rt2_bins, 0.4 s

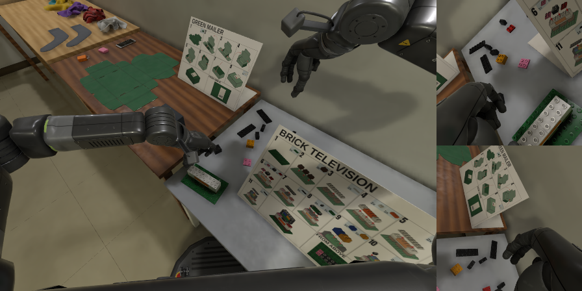R 461 -221 361, 0 1 -100, 100 0 0, 45, tips 15 17 124, 24 76 126, 7 77 125, -10 40 66, -22 39 59. L 395 35 124, -10 12 -99, -58 80 15, 28, tips 16 -17 107, 16 -77 108, 7 -44 74, -10 -40 66, -21 -39 59. Base. Camera 87 -8 634, 58 -4 -81, -7 -100 0

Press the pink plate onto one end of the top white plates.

0 128 129 128 128 128 128 135 128 128 128 128 128 128 128 128 128 128 128 128 128 128 128 128 129 128 128 128 128 181 128 128 128 128 128 128 128 128 128 128 128 128 128 128 128 146 114 147
